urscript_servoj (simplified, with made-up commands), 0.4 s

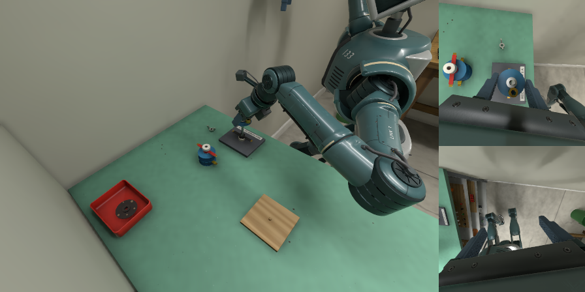R joints 157 33 -121 87 -38 105 -134, 373 -185 336, 0 0 -100, 0 -100 0, 110. L joints 112 92 -93 132 -85 73 12, 384 310 107, 46 -26 -85, -49 -87 -1, 56. Torso joints 251. Base. Camera 231 841 521, 30 -65 -70, -92 -39 -3
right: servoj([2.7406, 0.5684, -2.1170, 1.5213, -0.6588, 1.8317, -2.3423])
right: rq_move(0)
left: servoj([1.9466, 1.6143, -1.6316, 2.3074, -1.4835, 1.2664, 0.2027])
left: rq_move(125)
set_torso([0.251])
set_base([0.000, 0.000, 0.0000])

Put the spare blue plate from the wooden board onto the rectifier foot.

right: servoj([2.7397, 0.5675, -2.1171, 1.5205, -0.6589, 1.8316, -2.3425])
left: servoj([1.8224, 1.6501, -1.7169, 2.3388, -1.6200, 1.1113, 0.1933])
left: rq_move(148)
set_base([0.000, 0.000, -0.0001])
